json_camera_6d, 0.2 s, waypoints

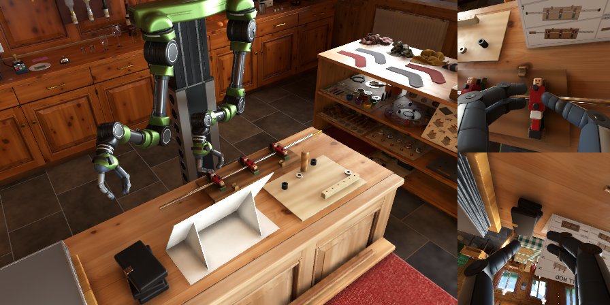R -406 146 1303, 38 92 2, 59 -26 77, 41, tips 0 -30 145, 12 29 147, -12 29 147. L -56 81 1601, 55 83 12, -78 56 -27, 19, tips 0 19 130, 12 -17 130, -12 -17 130. Base. Camera 1967, -6 -81 -58
{"right": {"position": [-0.406, 0.146, 1.303], "rotation": [-0.714, 0.278, 0.643, 0.589, -0.259, 0.766], "gripper": 0.041, "thumb": [0.000, -0.030, 0.145], "index": [0.012, 0.029, 0.147], "middle": [-0.012, 0.029, 0.147]}, "left": {"position": [-0.056, 0.081, 1.601], "rotation": [0.291, -0.058, -0.955, -0.783, 0.560, -0.272], "gripper": 0.019, "thumb": [0.000, 0.019, 0.130], "index": [0.012, -0.017, 0.130], "middle": [-0.012, -0.017, 0.130]}, "base": [0.000, 0.000, 0.000]}

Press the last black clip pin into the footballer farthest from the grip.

{"right": {"position": [-0.476, 0.111, 1.269], "rotation": [-0.716, 0.258, 0.649, 0.671, -0.005, 0.742], "gripper": 0.041, "thumb": [0.000, -0.030, 0.146], "index": [0.012, 0.028, 0.147], "middle": [-0.012, 0.028, 0.147]}, "left": {"position": [-0.054, 0.077, 1.596], "rotation": [0.429, 0.276, -0.860, -0.863, 0.408, -0.299], "gripper": 0.020, "thumb": [0.000, 0.019, 0.130], "index": [0.012, -0.017, 0.130], "middle": [-0.012, -0.017, 0.130]}, "base": [0.000, 0.000, 0.000]}
